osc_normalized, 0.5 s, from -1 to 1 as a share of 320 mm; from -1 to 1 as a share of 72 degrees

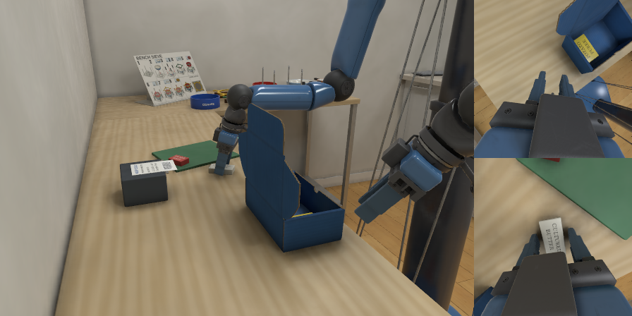R 521 -328 18, 19 -17 -97, -65 -76 0, 59. L 538 243 151, 34 -48 -81, -82 -58 0, 30. Base. Camera 969 592 432, -45 -82 -35, -88 48 -1

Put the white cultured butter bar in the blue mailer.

[0.001, 0.000, -0.002, 0.000, 0.000, 0.000, -0.07, 0.000, 0.000, 0.000, 0.000, 0.000, 0.000, 0.36, 0.000, 0.000, 0.000]
